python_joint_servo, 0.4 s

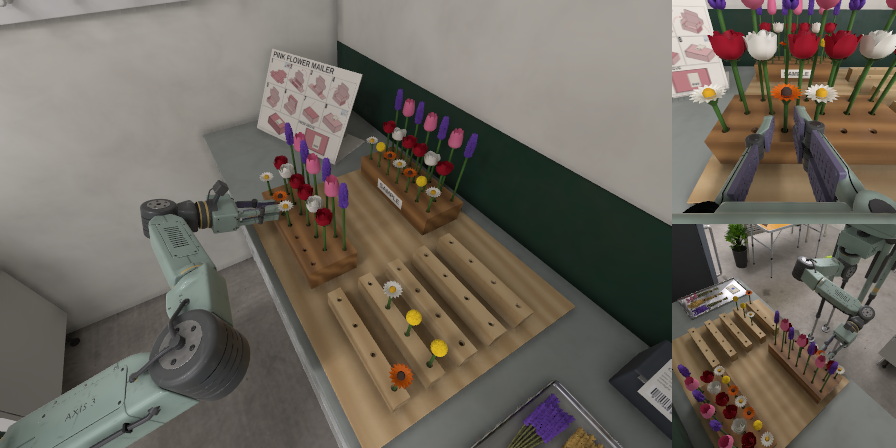R joints 11 106 -94 113 -146 96 102, 771 330 112, 94 1 -33, 1 -100 0, 24. Torso joints 590. Base. Camera 669 -238 645, 31 60 -74, 88 -48 -2
arm.servo_j([0.184, 1.846, -1.633, 1.972, -2.543, 1.683, 1.786])
arm.gripper.move(0.024)
torso.move(0.590)
base.move(0.000, 0.000, 0.000)

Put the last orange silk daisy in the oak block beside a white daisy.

arm.servo_j([0.312, 1.885, -1.527, 2.184, -2.471, 1.781, 1.806])
